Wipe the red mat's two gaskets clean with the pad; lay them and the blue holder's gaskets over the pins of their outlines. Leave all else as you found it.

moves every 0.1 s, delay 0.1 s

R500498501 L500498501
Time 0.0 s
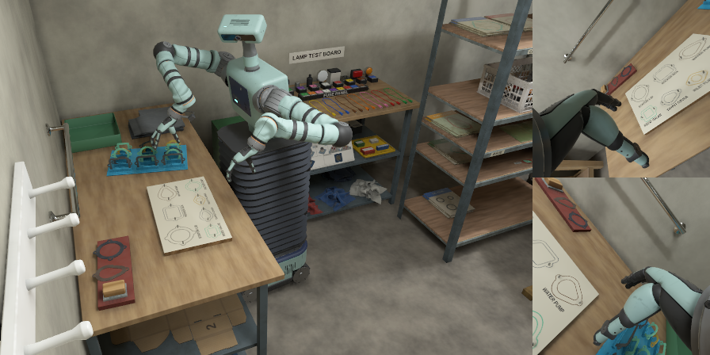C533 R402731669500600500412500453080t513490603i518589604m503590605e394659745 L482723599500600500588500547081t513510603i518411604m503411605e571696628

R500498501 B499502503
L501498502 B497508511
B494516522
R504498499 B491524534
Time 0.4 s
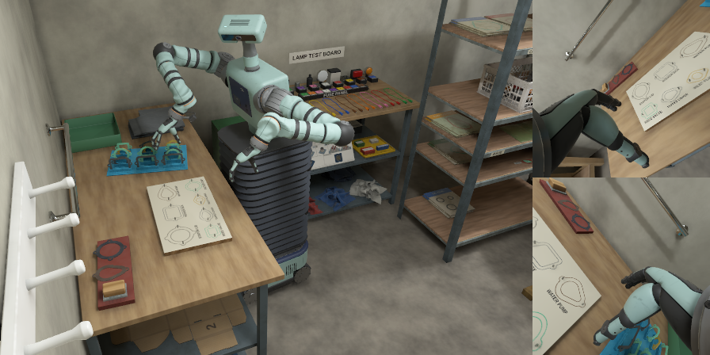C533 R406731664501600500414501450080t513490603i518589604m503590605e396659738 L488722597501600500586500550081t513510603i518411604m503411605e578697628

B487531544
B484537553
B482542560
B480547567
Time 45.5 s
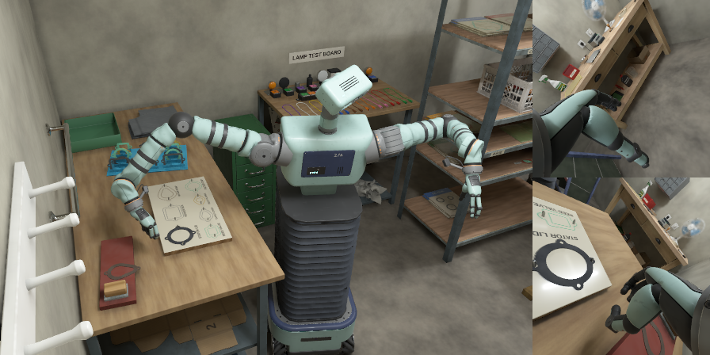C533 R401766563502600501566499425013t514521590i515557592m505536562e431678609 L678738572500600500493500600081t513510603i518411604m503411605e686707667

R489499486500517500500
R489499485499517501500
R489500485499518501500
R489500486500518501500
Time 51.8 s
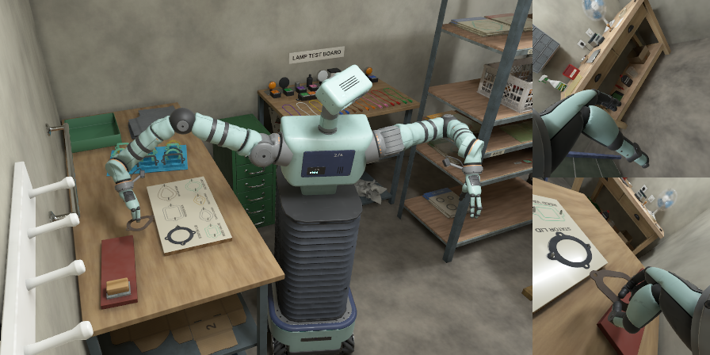C533 R388760585501600500551499414003t515527591i515548592m505538554e431677611 L678738572500600500493500600081t513510603i518411604m503411605e686707667

R504499541501481500500
R504500541501480499500
R504499541501480499500
R504499541501481499500
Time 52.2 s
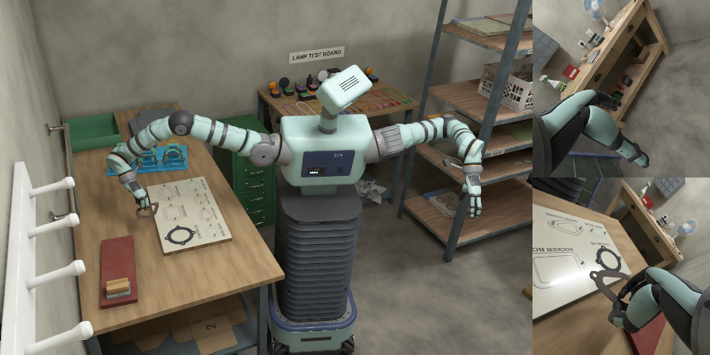C533 R389760602502600501574499432003t515527591i515548592m505538554e430679612 L678738572500600500493500600081t513510603i518411604m503411605e686707667

R504499540501481499500
R503499541501481499500
R503499541500481500500
R504499540500481500500
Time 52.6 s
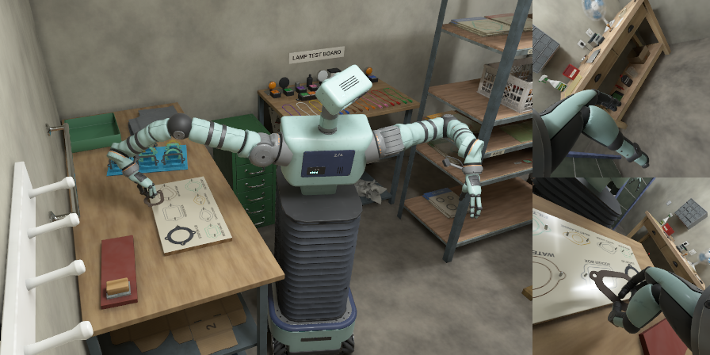C533 R391760617502600502588499453003t515527591i515548592m505538554e429682612 L678738572500600500493500600081t513510603i518411604m503411605e686707667

R504500540501481499500
R503503539501481499500
R503507537501482500500
R503514533501485500500
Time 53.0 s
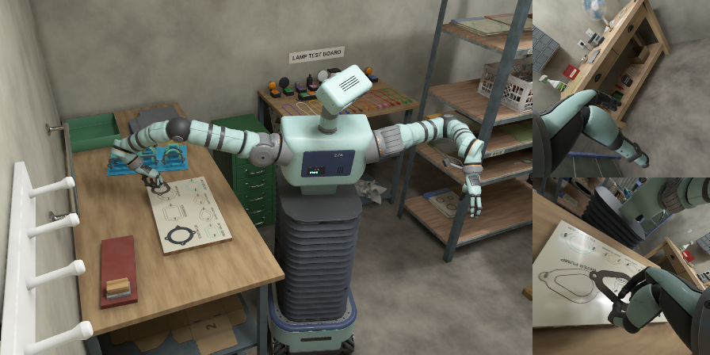C533 R393762636502600502599498483003t515527591i515548592m505538554e427686613 L678738572500600500493500600081t513510603i518411604m503411605e686707667

R503519528501489500500
R502520518
R501518509500498500500
R500510504
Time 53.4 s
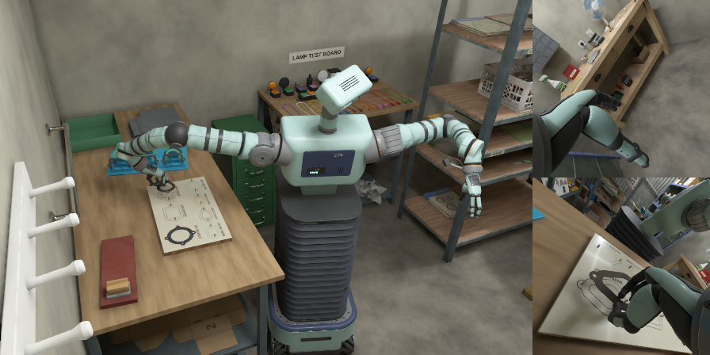C533 R394769646502600503600498496003t515527591i515548592m505538554e426692614 L678738572500600500493500600081t513510603i518411604m503411605e686707667

hold
hold
hold
R500503499504501500500
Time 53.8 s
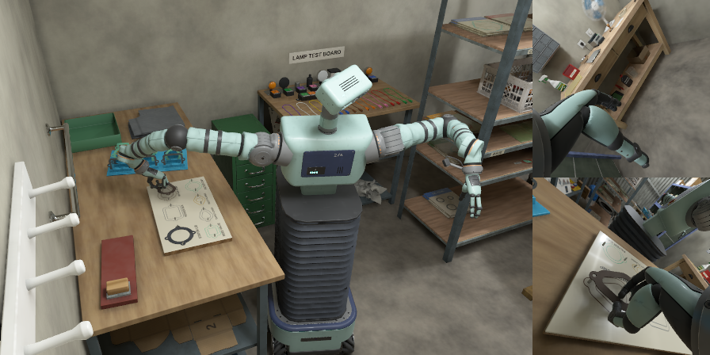C533 R394772647502600503600498497003t515527591i515548592m505538554e425694615 L678738572500600500493500600081t513510603i518411604m503411605e686707667

R500507499506501500500
R500508500504500500500
R500507500
R500506500
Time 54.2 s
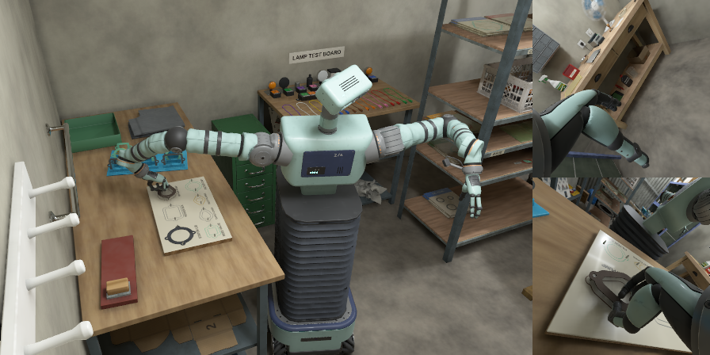C533 R394776646503600509600498496003t515527591i515548592m505538554e425696614 L678738572500600500493500600081t513510603i518411604m503411605e686707667

R500505501
hold
hold
hold
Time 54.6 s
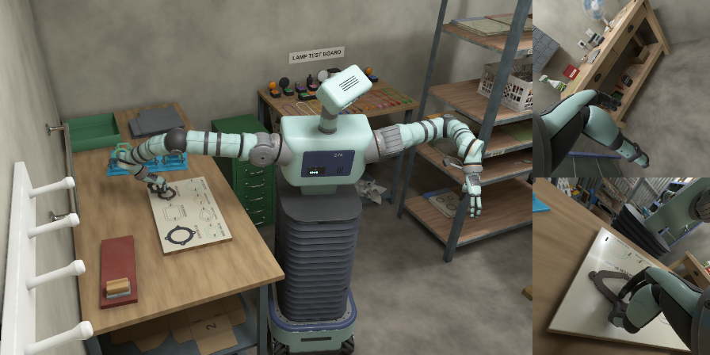C533 R394778646503600509600498496003t515527591i515548592m505538554e425698615 L678738572500600500493500600081t513510603i518411604m503411605e686707667

R501499500t500502499i501498499
Rt500501500i500499500
Rt500499500i500501500
R500498501t500498500i499502500
Rt500497500i500503500
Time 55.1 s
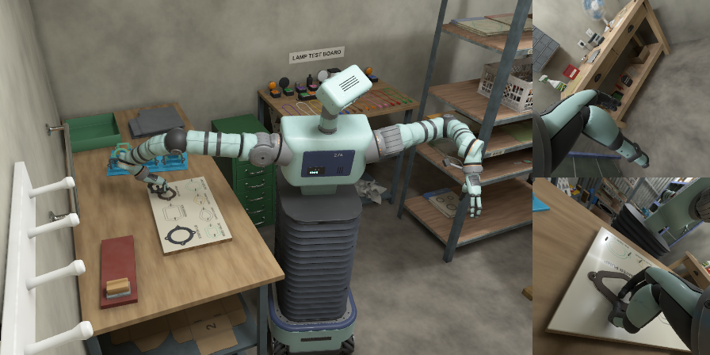C533 R394778646503600509600498496004t515526591i515549592m505538554e425697614 L678738572500600500493500600081t513510603i518411604m503411605e686707667

Rt499493500i499508499m500499503
Rt499495500i499508499m500500505
Ri499506500m500499506
Rm500500505
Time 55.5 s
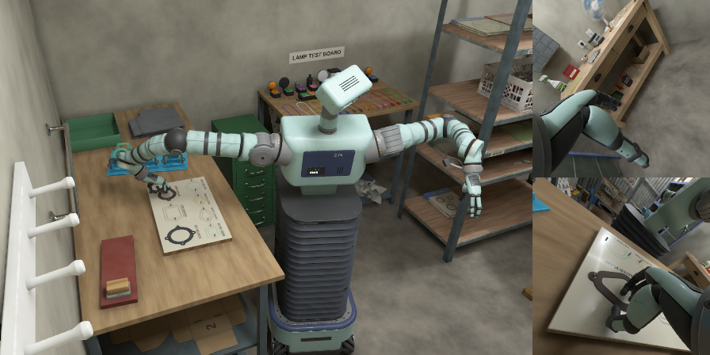C533 R394778646503600509600498496013t514521591i514557591m505537559e425697614 L678738572500600500493500600081t513510603i518411604m503411605e686707667

hold
R500497501m500500502
R500494501
R501490501
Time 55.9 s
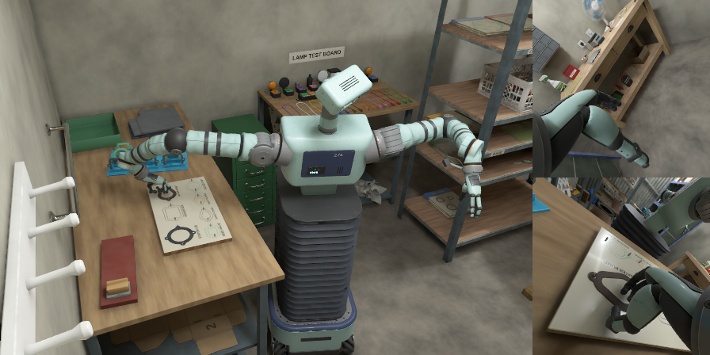C533 R394777646502600509600498496013t514521591i514558592m505537562e425697614 L678738572500600500493500600081t513510603i518411604m503411605e686707667

R501485500
R501478500
R500471501
R500475501
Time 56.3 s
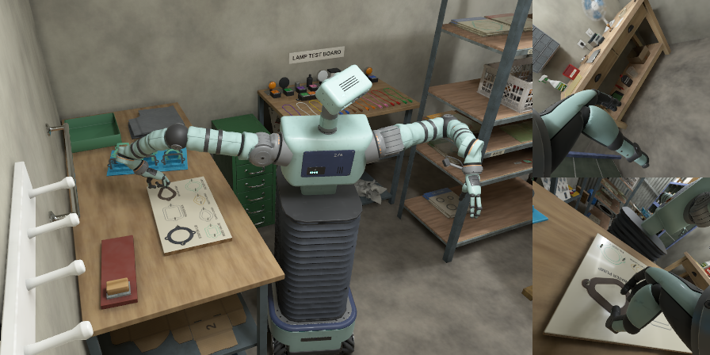C533 R394768646502600509600498496013t514521591i514558592m505536562e426690614 L678738572500600500493500600081t513510603i518411604m503411605e686707667

R501488501
R501497501
hold
hold
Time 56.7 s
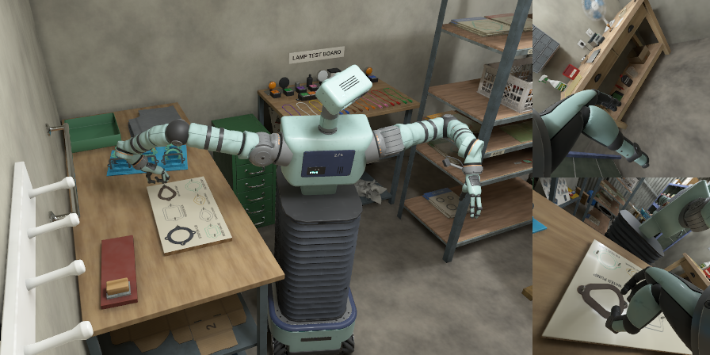C533 R394765646502600509600498496013t514521591i514558592m505536562e427689614 L678738572500600500493500600081t513510603i518411604m503411605e686707667

Rt500500501i500501502m500500501
Rt501495507i500508508m499501510
Rt500484513i501519513m499508527
Rt502476512i502525510m498532539
Rt499474506i504521504m499550532
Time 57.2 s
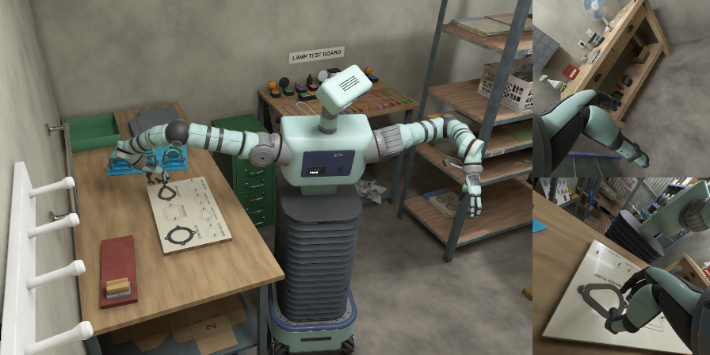C533 R394765646502600509600498496030t514512600i514571603m504539580e427689614 L678738572500600500493500600081t513510603i518411604m503411605e686707667

Ri502511501m499546517
Rt498491499i502506499
hold
hold
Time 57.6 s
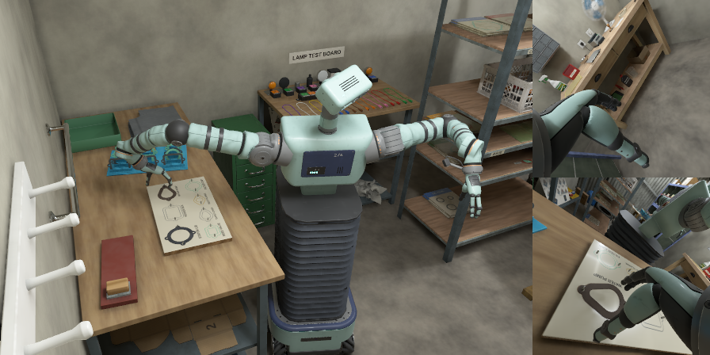C533 R394765646503600509600498496080t513490603i517588604m503588606e427689614 L678738572500600500493500600081t513510603i518411604m503411605e686707667

hold
R500484501t500505501i500490501m500495499
R500470501t500511501i500484501m500489499
R501461501t500512501i500485501m500488500
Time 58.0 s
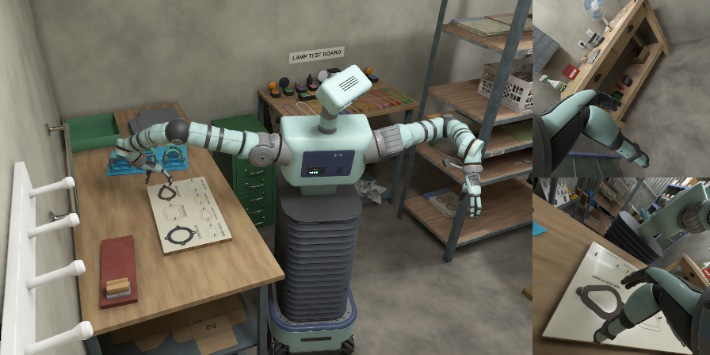C533 R394759646502600509600498496075t513494604i518580605m503584605e428685613 L678738572500600500493500600081t513510603i518411604m503411605e686707667

R501457500t500513500i500487500m500487500
R501460500t500512500i500487500m500488500e508480502
R500469501t499512500i500488500m500488500
R500483501t500512500i500488500m500488500
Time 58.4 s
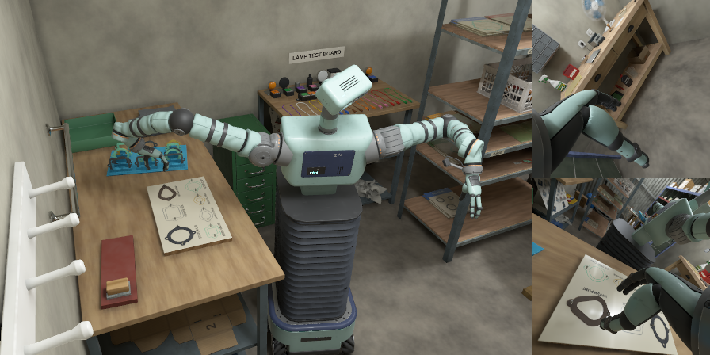C533 R394743646502600509600498496044t513509605i518564605m503569605e431676613 L678738572500600500493500600081t513510603i518411604m503411605e686707667

R500494501t500511500i500488500m500488500
Rt500510500i500495500m500488500
Rt500510500i500495500m500490500
Rt500506500i500497500m500495500
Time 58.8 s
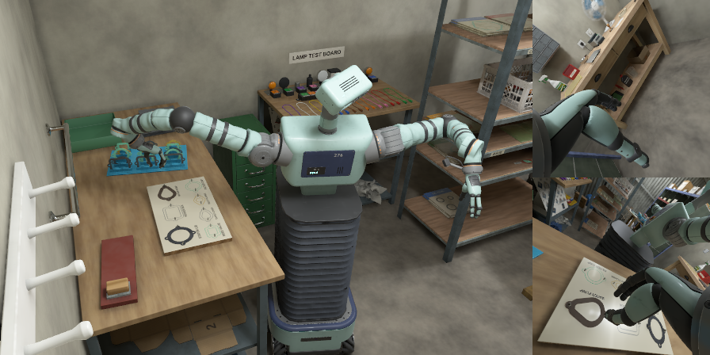C533 R394742646502600509600498496021t513521605i518554605m503555605e432676613 L678738572500600500493500600081t513510603i518411604m503411605e686707667

Rt500504500m500497500
Rt500500499m500499500
Rt500506498i500495498m500497499 B497501498
Rt500502500i500499500m500499500 B487502493
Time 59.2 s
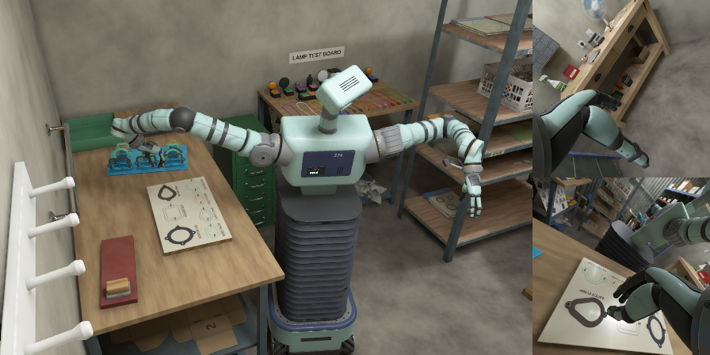C533 R394742647503600509600498496013t513525604i518551605m503552605e432676614 L678738572500600500493500600081t513510603i518411604m503411605e686707667

Rt500507499i500496499m500498500 B472505485
Rt501511497i500494498m500497499 B459508478
Rt500499500i500502500m500501500 B450509473
Rt500496501 B444510470
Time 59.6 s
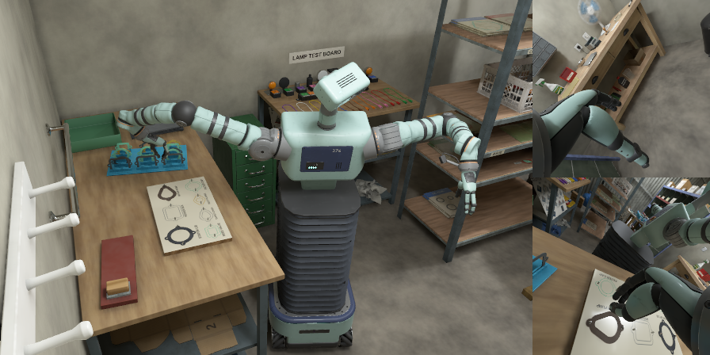C533 R397742674503600508599498490001t513534602i518546603m503549604e432676639 L675738582500600500499500600081t513510603i518411604m503411605e689708677

Rm500502501 B442511469
B445511470
B452510473
B461508478
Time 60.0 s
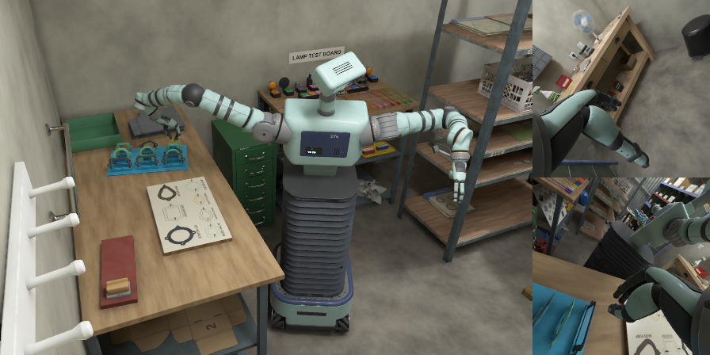C533 R402742709504600508598498482011t513528604i518551605m503552605e434676667 L672737595500600500507500600081t513510603i518411604m503411605e693707685

B473505485
B487502493
B494495495
B490485489
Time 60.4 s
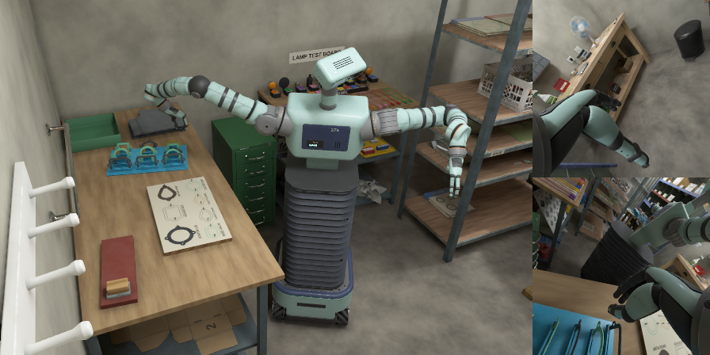C533 R406741725504600508597498477011t513527604i518551605m503552605e436676686 L671738600500600500511500599081t513510603i518411604m503411605e696707691

B480474481
B471465473
B465459468
B463456466
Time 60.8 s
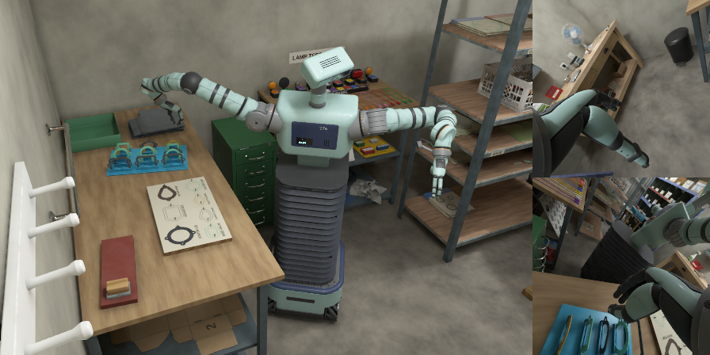C533 R396742751505600508595498470011t513527604i518551605m503552605e423677710 L650738606500600500519500598081t513510603i518411604m503411605e683708696

B465458468
B469463472
B476471478
B485481485
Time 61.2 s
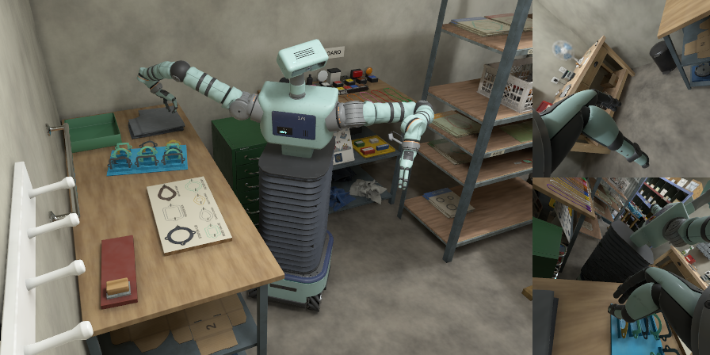C533 R386742782506600507592497462011t513527604i518551605m503552605e411676737 L627737615501600500528500596081t513510603i518411604m503411605e668707701

hold
hold
hold
hold
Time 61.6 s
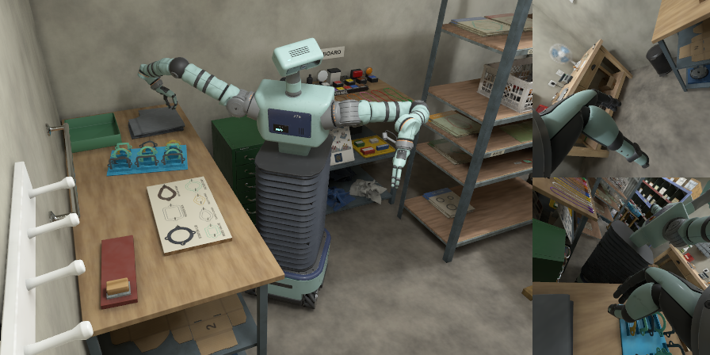C533 R387741785505600507592498461011t513527604i518551605m503552605e410675741 L626738615500600500528500596081t513510603i518411604m503411605e666708701

hold
hold
hold
hold
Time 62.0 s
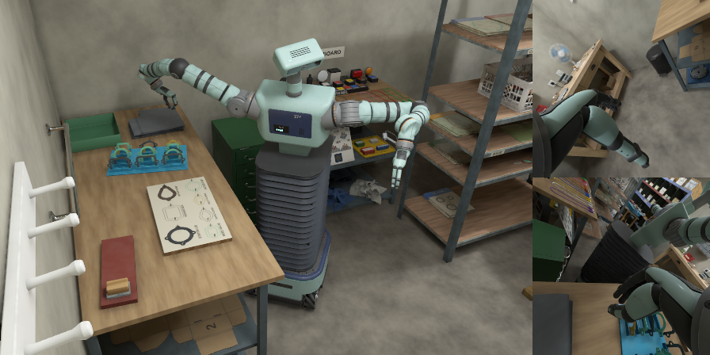C533 R386742785505600507592498461011t513527604i518551605m503552605e410676741 L625738615500600500528500596081t513510603i518411604m503411605e667707701

hold
hold
R501498501 L501497501
R500493502e500494501 L500491502e501491502
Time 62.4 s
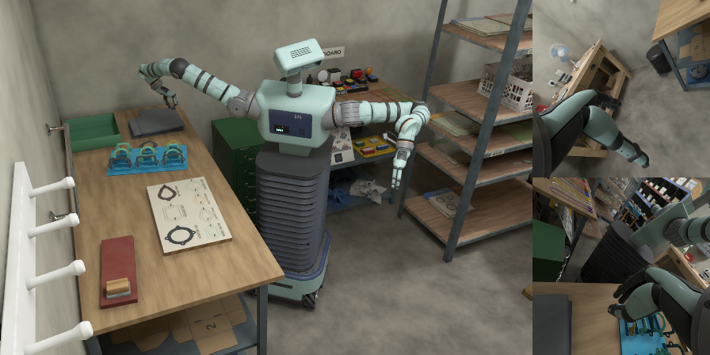C533 R386742784505600507592498461011t513527604i518551605m503552605e410676741 L626738615500600500528500596081t513510603i518411604m503411605e667707701

R500485502499500500500e501484504 L501483502499500500500e502480502
R501479502e502475507 L501477502e503473502
R501477502e503472507 L501477502e503473500
R501479501e503473507 L501481501e503475498
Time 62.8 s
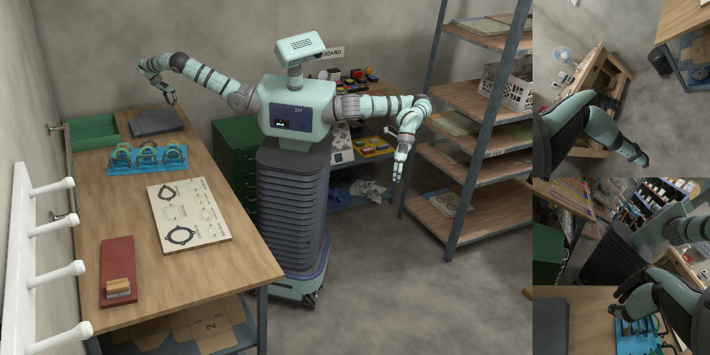C533 R386733785505600506592498461011t513527604i518551605m503552605e411666743 L626729616500600499528501596081t513510603i518411604m503411605e668697702

R500485499501500500500e502481504 L500488499e502483497
L500496498501500500500e501494497
L500500498
hold
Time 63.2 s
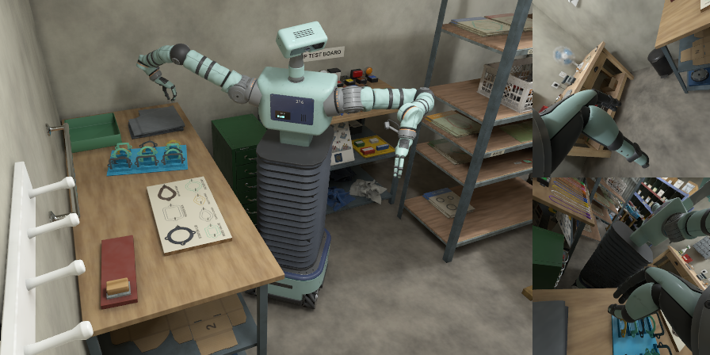C533 R386730785506600507592498461011t513527604i518551605m503552605e411661744 L626726615500600500529500596081t513510603i518411604m503411605e668693701

hold
hold
R502499500
R505502495499499498500
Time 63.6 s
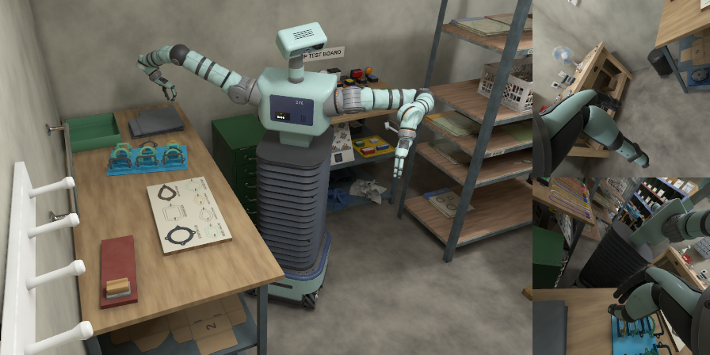C533 R386730784506600507592498461011t513527604i518551605m503552605e411662744 L626726615500600500529500596081t513510603i518411604m503411605e668693701

R510509484499498493500
R517515470498495488500e503494501
R521518459498489485500e506491504
R522516452499482485500e507490506
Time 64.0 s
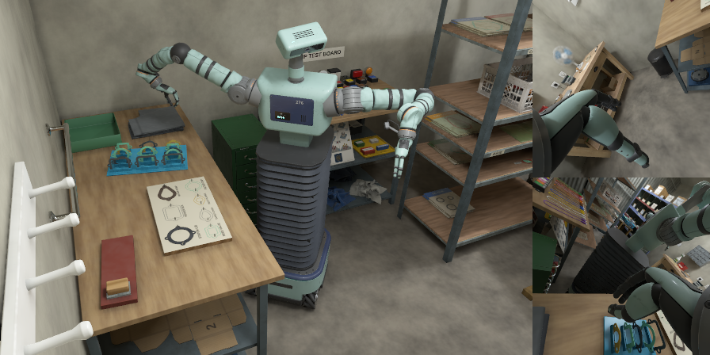C533 R393737772521598506594482470011t513527604i518551605m503552605e413659744 L626726615500600500529500596081t513510603i518411604m503411605e668693701

R519511449501477490500e508490508
R512505451502474497500e509490510
R506500457501474502500e508493510
R501497467500479506500e507495510
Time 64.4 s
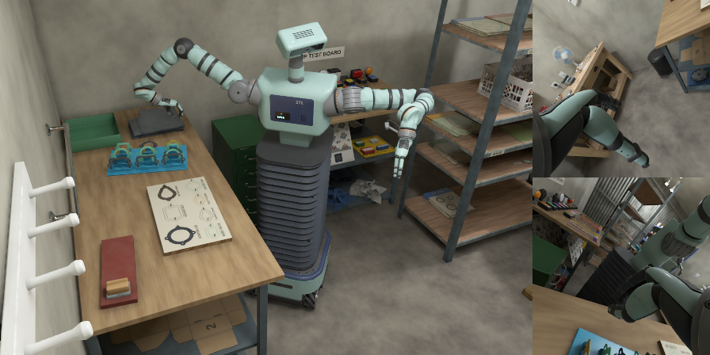C533 R398740751523596518597475506011t513527604i518551605m503552605e417655748 L626726615500600500529500596081t513510603i518411604m503411605e668693701

R499497478499486506500e505497507
R499498490499494503500e502499503
hold
R500498501
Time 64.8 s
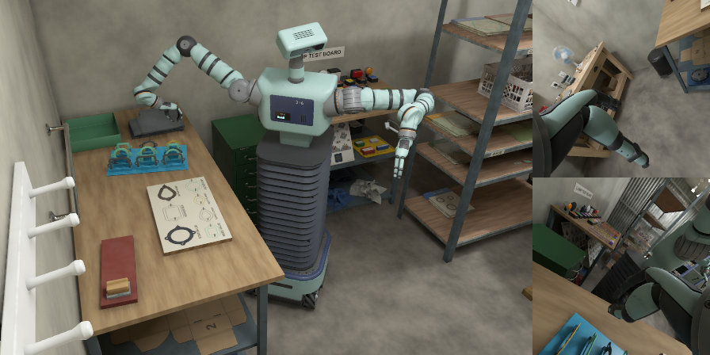C533 R397740745515597520596481519011t513527604i518551605m503552605e418654750 L626726615500600500529500596081t513510603i518411604m503411605e668693700

hold
hold
R501499500499498500500
R504502495498491497500
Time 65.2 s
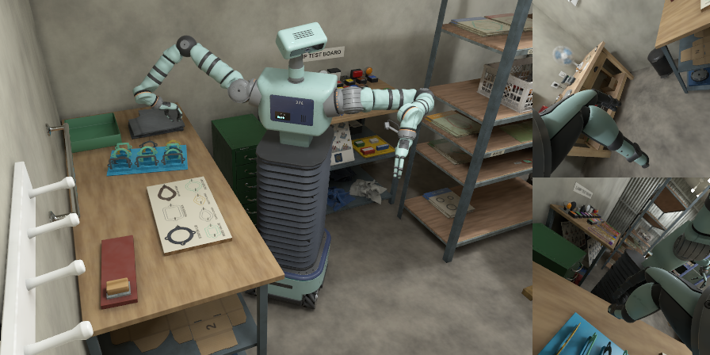C533 R397740745515597519596481520011t513527604i518551605m503552605e418654750 L626726615500600500529500596081t513510603i518411604m503411605e668693701

R507506488496479493500e494509500
R508508480495467490500e491514501
R507508471493456490500e488517497
R503506462491449492500e488518494
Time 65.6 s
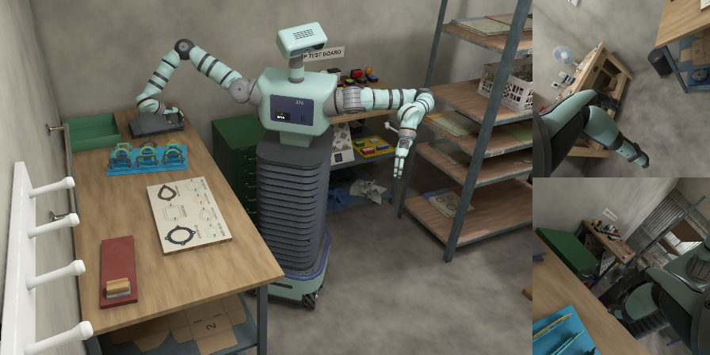C533 R400743736518596520573473563011t513527604i518551605m503552605e414659749 L626726615500600500529500596081t513510603i518411604m503411605e668693701

R499502454491446495500e487519490
R497497449491448499500e488517488
R496493450491454503500e491512487
R497490457493463505500e493510488
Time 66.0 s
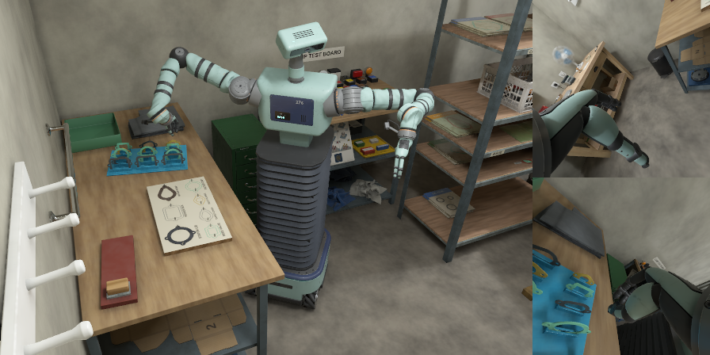C533 R399743717508598517514481597011t513527604i518551605m503552605e410665746 L626726615500600500529500596081t513510603i518411604m503411605e668693701

R499490469495475505500
R499494484496488503500
hold
R500499501
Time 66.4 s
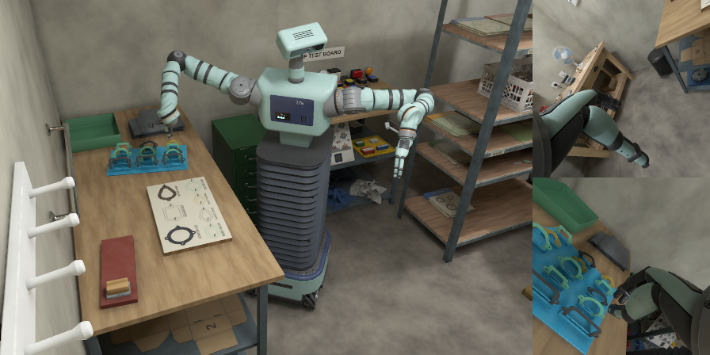C533 R397741705498599512483488598011t513527604i518551605m503552605e408668742 L626726615500600500529500596081t513510603i518411604m503411605e668693701

R500499502500500500500
R500499501
R501504501
R502513501
R502521502
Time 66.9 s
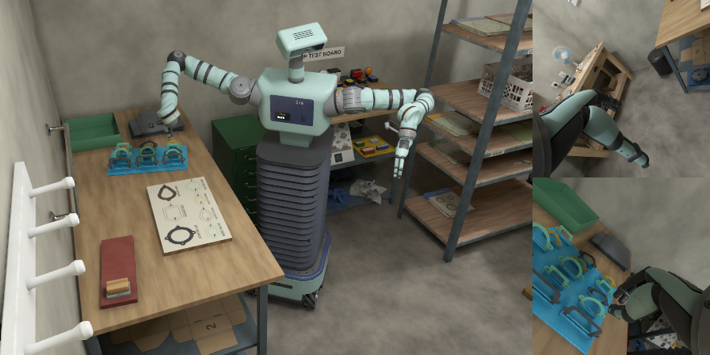C533 R398742705498599512483488598011t513527604i518551605m503552605e407669741 L626726615500600500529500596081t513510603i518411604m503411605e668693701

R502526502
R502527502
R502524501
R501518501
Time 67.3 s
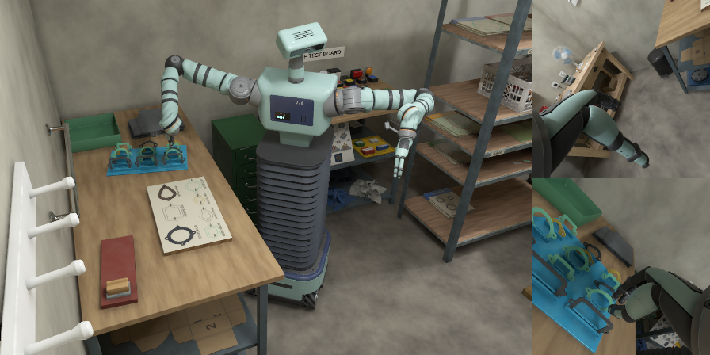C533 R398753706498599512483488598011t513527604i518551605m503552605e405673738 L626726615500600500529500596081t513510603i518411604m503411605e668693701

R500512501
R501507501
R501503501
hold
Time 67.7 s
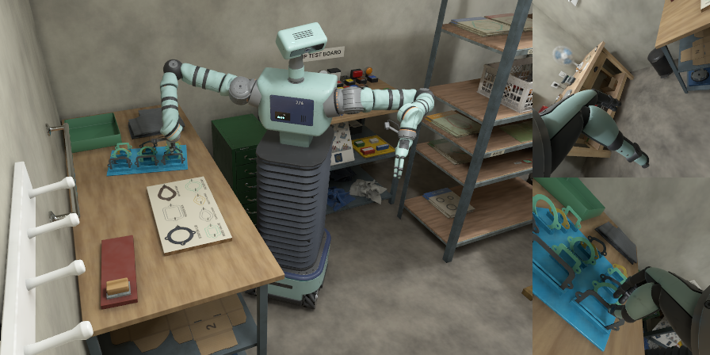C533 R399760706498599512483488598011t513527604i518551605m503552605e404676735 L626726615500600500529500596081t513510603i518411604m503411605e668693701

hold
R500505500t500501501m500498500
R499510500t500504501i500497501m500495500
R499507501t500505500m500495500 L500499501
